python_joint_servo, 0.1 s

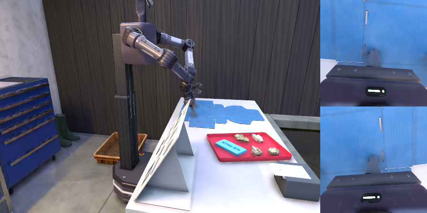R joints 65 20 -111 87 -47 -39 -35, 457 -39 818, 34 3 -94, 7 -100 0, 0. L joints 75 34 -127 99 -37 -37 -29, 438 158 818, 34 3 -94, 7 -100 0, 0. Torso joints 852. Base. Camera 653 -1456 1342, -29 90 -31, 95 30 -2
right.servo_j([1.140, 0.344, -1.933, 1.515, -0.816, -0.675, -0.611])
right.gripper.move(0.000)
left.servo_j([1.315, 0.588, -2.209, 1.727, -0.646, -0.641, -0.499])
left.gripper.move(0.000)
torso.move(0.852)
base.move(0.000, 0.000, 0.000)

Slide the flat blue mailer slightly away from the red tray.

right.servo_j([1.128, 0.341, -1.940, 1.511, -0.808, -0.684, -0.609])
left.servo_j([1.270, 0.602, -2.173, 1.718, -0.642, -0.660, -0.533])
torso.move(0.851)
